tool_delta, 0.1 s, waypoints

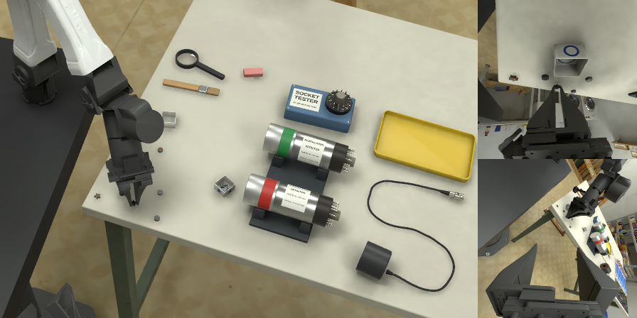R -217 1041 474, 24 53 81, 75 -63 19, 75. L -115 1158 737, 19 81 -56, 95 0 32, 10. Camera 1175, 6 81 59, 100 -7 0

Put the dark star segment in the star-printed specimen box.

R500500500 L488517486500499500498
